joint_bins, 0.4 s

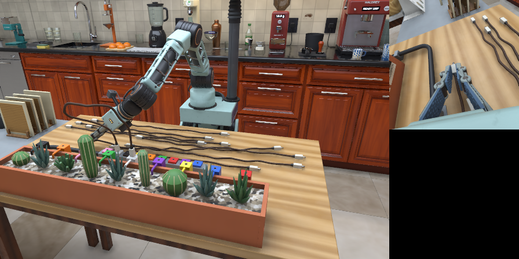R joints -6 43 -15 80 -47 65 -66, 600 -259 49, -4 -78 -62, -100 8 -3, 12. Torso joints 184. Base. Camera 1403 370 508, -87 -26 -42, -28 96 -2

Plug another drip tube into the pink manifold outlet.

162 116 147 93 188 145 114 0 128 128 128 128
